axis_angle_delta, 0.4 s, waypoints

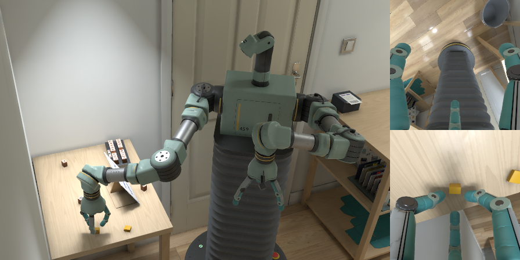R 423 -571 54, 3 0 -100, 38 93 1, 37, tips 0 -27 147, 23 13 147, -23 13 147. L 486 20 358, 0 0 -100, 50 -87 0, 142, tips 0 82 147, 71 -41 147, -71 -41 147. Base. Camera 1628 -70 1361, -82 -9 -56, -13 99 4

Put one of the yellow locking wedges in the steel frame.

right position: 0.1 -0.2 -2.7; rotation: 0.02 0.03 -1.00 2.5; gripper: 3.7; thumb: 0.0 0.0 0.0; index: 0.0 0.0 0.0; middle: 0.0 0.1 0.0
left position: 0.0 0.0 0.0
base: 0.0 0.0 0.0
